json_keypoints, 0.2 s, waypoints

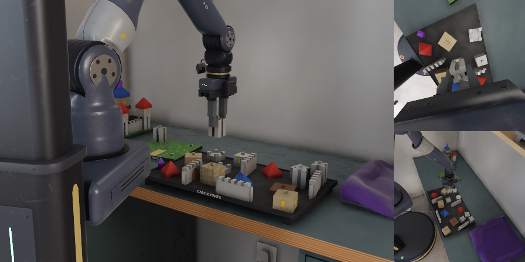R 428 -202 902, 0 0 -100, 89 -45 0, 33. Base. Camera -829 -440 1202, 94 22 -25, 23 -97 1
{"arm": {"points": [428.3, -202.1, 1021.7, 404.7, -190.3, 901.7, 452.1, -214.0, 901.8]}, "base": [0.0, 0.0, 0.000]}

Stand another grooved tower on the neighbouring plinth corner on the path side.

{"arm": {"points": [455.3, -155.3, 1017.2, 446.1, -151.2, 897.2, 464.5, -159.7, 897.2]}, "base": [-0.1, 0.0, 0.000]}
